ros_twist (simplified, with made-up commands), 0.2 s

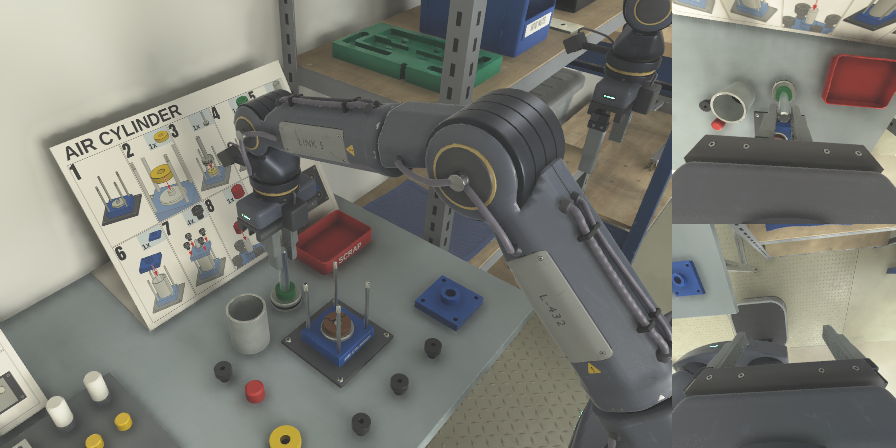R 329 -235 207, 0 0 -100, 0 -100 0, 110. L 615 188 101, 0 0 -100, 0 -100 0, 19. Base. Camera 141 588 650, 53 -58 -62, -74 -67 -1

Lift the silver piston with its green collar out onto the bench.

right_twist: {linear: {x: 0.000, y: 0.000, z: 0.000}, angular: {x: 0.00, y: 0.00, z: 0.00}}
right_gripper: {position: 0.110}
left_twist: {linear: {x: 0.000, y: 0.000, z: 0.000}, angular: {x: 0.00, y: 0.00, z: 0.00}}
left_gripper: {position: 0.032}
cmd_vel: {linear: {x: 0.000, y: 0.000}, angular: {z: 0.00}}
